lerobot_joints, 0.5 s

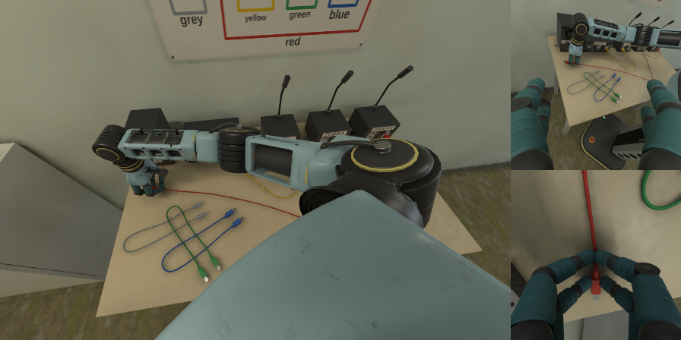R joints 61 1 -63 52 52 -90 -82, 555 -26 20, 0 0 -100, -58 82 0, 0, tips 19 -8 128, 19 5 128, -19 12 130, -19 -12 130. L joints 88 119 -70 126 -26 73 -132, 325 296 361, 31 -81 -49, -81 -49 31, 112, tips 19 66 131, 19 -66 131, -19 -66 131, -19 66 131. Torso joints 650. Base. Head -45 56. Camera 103 -48 578, 39 -40 -83, -71 -71 0
{"right_j1.pos": 61.2, "right_j2.pos": 1.5, "right_j3.pos": -63.1, "right_j4.pos": 51.7, "right_j5.pos": 51.8, "right_j6.pos": -90.3, "right_j7.pos": -82.1, "right_grip.pos": 0, "right_thumb_x.pos": 18.6, "right_thumb_y.pos": -7.6, "right_thumb_z.pos": 128.3, "right_index_x.pos": 18.6, "right_index_y.pos": 5.3, "right_index_z.pos": 127.7, "right_middle_x.pos": -18.6, "right_middle_y.pos": 11.6, "right_middle_z.pos": 129.7, "right_ring_x.pos": -18.6, "right_ring_y.pos": -12.0, "right_ring_z.pos": 130.1, "left_j1.pos": 88.4, "left_j2.pos": 119.1, "left_j3.pos": -70.5, "left_j4.pos": 125.8, "left_j5.pos": -26.0, "left_j6.pos": 73.2, "left_j7.pos": -131.8, "left_grip.pos": 100, "left_thumb_x.pos": 18.6, "left_thumb_y.pos": 66.1, "left_thumb_z.pos": 131.0, "left_index_x.pos": 18.6, "left_index_y.pos": -66.2, "left_index_z.pos": 131.0, "left_middle_x.pos": -18.6, "left_middle_y.pos": -66.2, "left_middle_z.pos": 131.0, "left_ring_x.pos": -18.6, "left_ring_y.pos": 66.2, "left_ring_z.pos": 131.0, "t1.pos": 650.4, "forward.pos": 0.0, "left.pos": 0.0, "turn_left.pos": 0.0, "pan.pos": -45.1, "tilt.pos": 56.0}

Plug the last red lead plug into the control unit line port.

{"right_j1.pos": 60.9, "right_j2.pos": 1.0, "right_j3.pos": -63.2, "right_j4.pos": 51.7, "right_j5.pos": 51.6, "right_j6.pos": -90.2, "right_j7.pos": -81.6, "right_grip.pos": 21, "right_thumb_x.pos": 18.5, "right_thumb_y.pos": -19.7, "right_thumb_z.pos": 131.4, "right_index_x.pos": 18.6, "right_index_y.pos": 20.2, "right_index_z.pos": 130.9, "right_middle_x.pos": -18.6, "right_middle_y.pos": 20.5, "right_middle_z.pos": 131.1, "right_ring_x.pos": -18.6, "right_ring_y.pos": -20.4, "right_ring_z.pos": 131.3, "left_j1.pos": 88.4, "left_j2.pos": 119.0, "left_j3.pos": -70.5, "left_j4.pos": 125.8, "left_j5.pos": -26.0, "left_j6.pos": 73.1, "left_j7.pos": -131.8, "left_grip.pos": 100, "left_thumb_x.pos": 18.6, "left_thumb_y.pos": 66.1, "left_thumb_z.pos": 131.0, "left_index_x.pos": 18.6, "left_index_y.pos": -66.2, "left_index_z.pos": 131.0, "left_middle_x.pos": -18.6, "left_middle_y.pos": -66.2, "left_middle_z.pos": 131.0, "left_ring_x.pos": -18.6, "left_ring_y.pos": 66.2, "left_ring_z.pos": 131.0, "t1.pos": 650.4, "forward.pos": 0.0, "left.pos": 0.0, "turn_left.pos": 0.0, "pan.pos": -45.0, "tilt.pos": 56.0}
